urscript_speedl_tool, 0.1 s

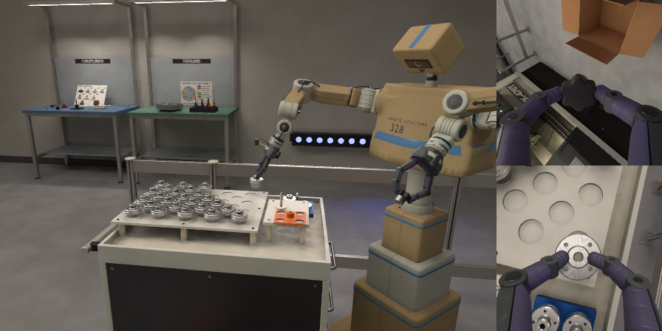R 40 469 1505, -49 87 -4, -6 1 100, 20, tips 0 -20 145, 0 17 146. L 433 351 954, -62 71 -34, 76 65 -3, 33, tips 0 25 145, 0 -25 146. Base. Camera 623, 0 27 96, 100 0 0

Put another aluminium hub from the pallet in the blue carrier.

speedl(in_tool([-0.193, -0.004, -0.119, -0.15, -0.02, 0.30]), a=5) # right
rq_move(246) # right
set_thumb([0.000, 0.000, 0.000]) # right
set_index([0.000, 0.000, 0.000]) # right
speedl(in_tool([0.000, 0.000, 0.000, 0.00, 0.00, 0.00]), a=5) # left
rq_move(219) # left
set_thumb([0.000, 0.000, 0.000]) # left
set_index([0.000, 0.000, 0.000]) # left
set_base([0.000, 0.000, 0.00])
